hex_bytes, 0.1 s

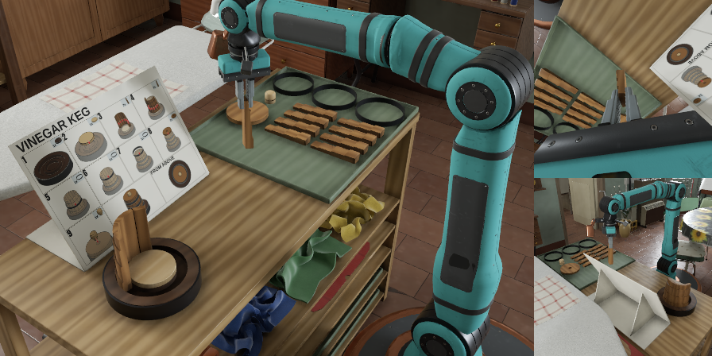R -51 730 1272, 0 100 0, -95 0 -33, 10. Camera 938, 0 60 80, 100 0 0

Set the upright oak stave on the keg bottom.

8A68CB7FF8097FE712FFB
